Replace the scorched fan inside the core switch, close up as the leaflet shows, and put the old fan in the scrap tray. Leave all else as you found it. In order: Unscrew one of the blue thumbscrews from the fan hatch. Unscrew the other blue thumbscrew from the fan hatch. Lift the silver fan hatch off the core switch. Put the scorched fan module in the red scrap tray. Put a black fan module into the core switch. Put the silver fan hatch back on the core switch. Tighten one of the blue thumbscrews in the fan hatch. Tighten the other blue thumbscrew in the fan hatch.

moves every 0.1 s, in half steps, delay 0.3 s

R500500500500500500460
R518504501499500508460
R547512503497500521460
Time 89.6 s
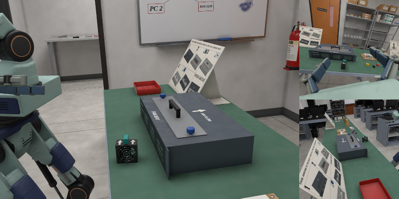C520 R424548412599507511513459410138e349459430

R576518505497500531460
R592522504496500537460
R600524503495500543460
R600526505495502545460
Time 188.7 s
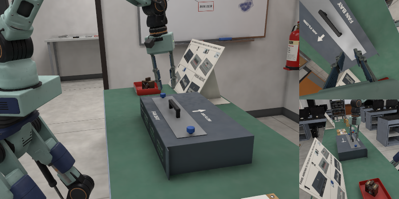C520 R511570490510599503402510515038e434466446

R496508515499482504500
hold
R500500498500500500500
hold
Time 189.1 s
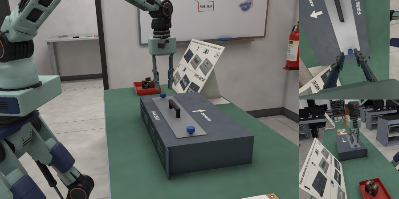C520 R509574500500600500403500477038e443474449

R500504500500500500494
R498516500
R496530501
R496534501
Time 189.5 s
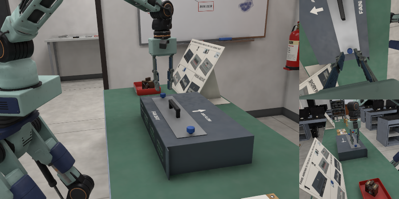C520 R509575500500600500403500474038e444475449

R496530501
R498518500
hold
hold
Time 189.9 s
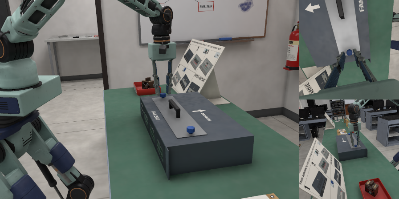C520 R509581500500600500403500474032e445477449

R500498500500500500482
hold
hold
hold
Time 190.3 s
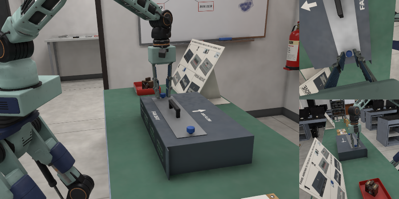C520 R508582500500600500403500474032e445477449

hold
hold
R500500500500500500492
hold
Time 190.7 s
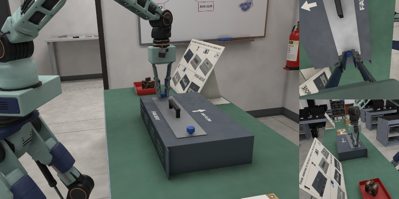C520 R508582500500600500403500474020e445477449

hold
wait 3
R500502500500508500500
R500502500500544500500
R500502500500582498500e495484519
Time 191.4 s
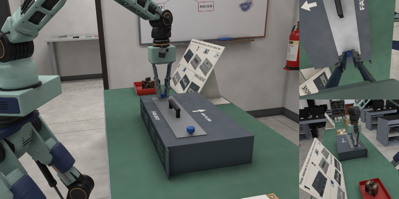C520 R508582500500600500403500474020e445477449

R500502500500600498500
R500502500500600500500
R498502500500602500500
R498502500500602500500
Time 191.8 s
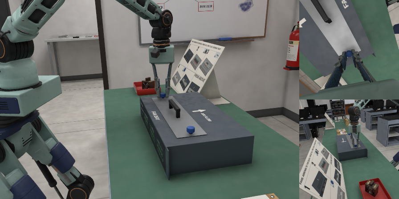C520 R509582500500600500403500526020e444474453

R498502500500602500500
R498500500500602500500e494484529
R496500501500600500500
R496500503500600500500
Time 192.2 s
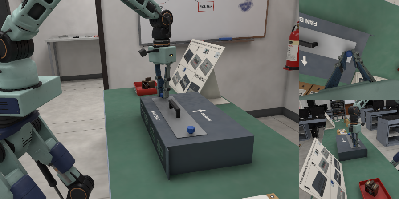C520 R509582500500600500441500581020e443470458

R496500503500602500500
R496500503500602500500e494488529
R496500503500602500500
R497500505500602500500
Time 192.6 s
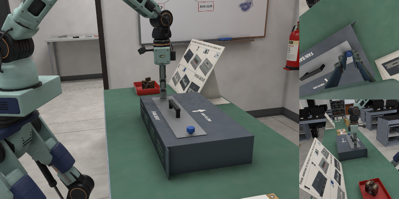C520 R509582500500600500524500597020e441466467

R497500505500602500500
R497500505500600498500
R499498506500602498500e494492527
R499498506500602500500
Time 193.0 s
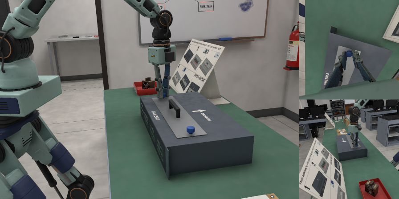C520 R509583500500600500586500551020e440463474

R499498506502602500500
R501498506502594498500
R501498506500558498500
hold
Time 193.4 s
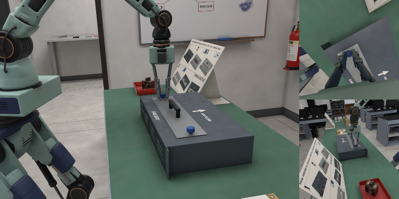C520 R508583499500600500599500486020e439462478

R501498506502502498500
hold
hold
R501498506500498500514
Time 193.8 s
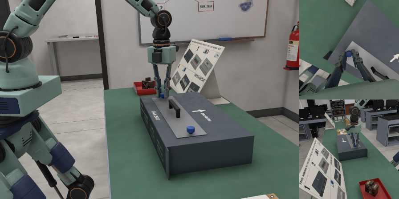C520 R508583500500600500587500452020e439462482

hold
hold
hold
R500500500500496500500
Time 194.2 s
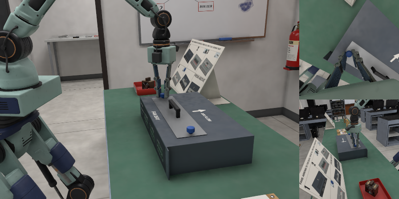C520 R508583500500600500587500451025e439462482

R500500498500484500500
R499500496500466500500
R499502496500434500500
R500502498500406500500
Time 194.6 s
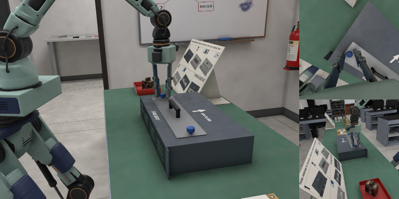C520 R508582500500600500589500454034e439462483

R502500500500396500500e506508463
R502500500500392502500
R500500500500392502500
R500500500500392502500
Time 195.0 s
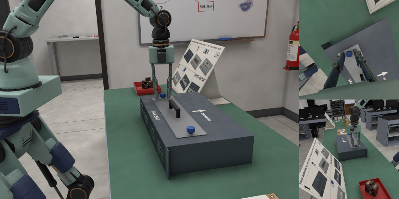C520 R508583500500600500600500508034e439462479

R500500500500394500500
R500500500500394500500e506512463
R498502500500394502500
R500502498500394502500
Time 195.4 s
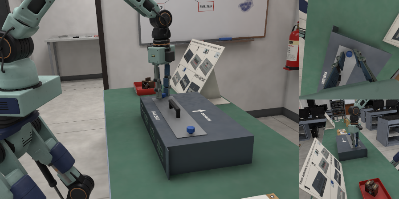C520 R508582500500600500553500585034e441464470

R500500500500392500500
R500500500500394500500e507518467
R500500500500394500500
R500502500498392502500
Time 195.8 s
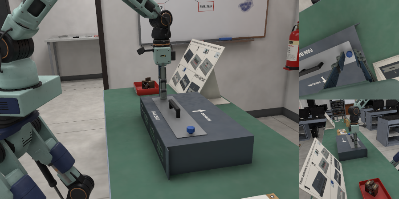C520 R508582500500600500484500599034e442467463

R500502500498392502500e511524468
R500502502500394502500
R500500500500394500500
R500500500500392500500e505526469
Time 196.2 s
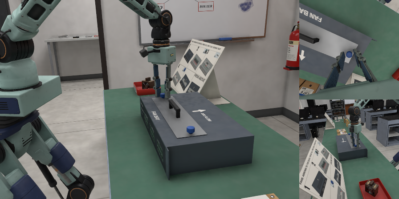C520 R508582500500600500412500547034e444472455

R500500500500392502500
R502502500500394502500
R500502500500392500500e508528472
R498500500500394500500
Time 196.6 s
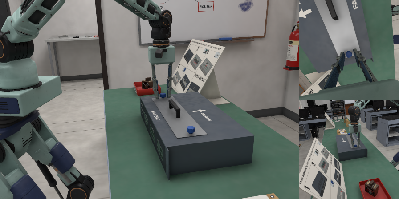C520 R508582500500600500403500478034e445476450

R498500500500394502500
R500502502500392502500e509532478
R500502500500394500500
R500500498500402500500e505528481
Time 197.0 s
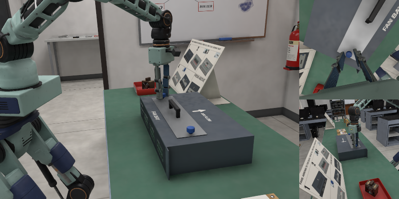C520 R508582500500600500450500413034e447482444

R500500500500438500500
R502500500500478500500
R500500500
R500500502500502500480
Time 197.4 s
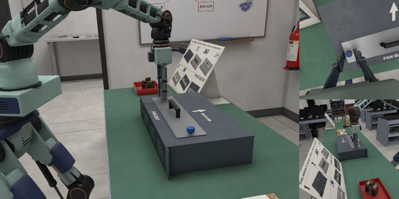C520 R508582500500600500523500403034e448489439

hold
R500500500
hold
hold
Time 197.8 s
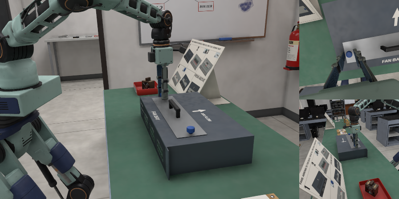C520 R508583500500600500526500403031e448490439

hold
R498500500500506500492
R498500500500544500500
R498500500500584500500
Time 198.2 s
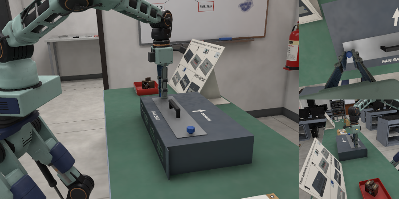C520 R508583500500600500526500403020e448490439

R498500500500600500500e494476515
R498500500500604498500
R498498500500606498500
R500498500500606500500e493474519
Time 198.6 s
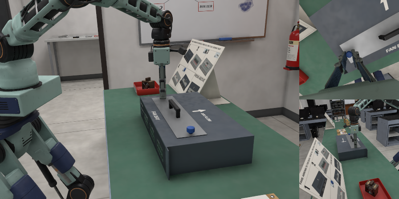C520 R508583500500600500484500401020e448487441

R500498500500604500500
R500498498500602498500
R498498498500604498500
R498498498500602498500e491476524
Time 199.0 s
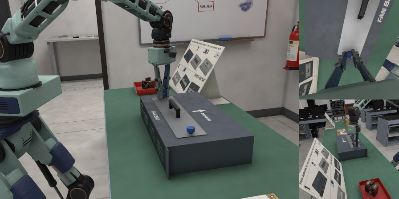C520 R508583500500600500418500442020e446481445

R500498500500602498500
R500498500500604498500
R500498498500604498500
R500498498498604498500
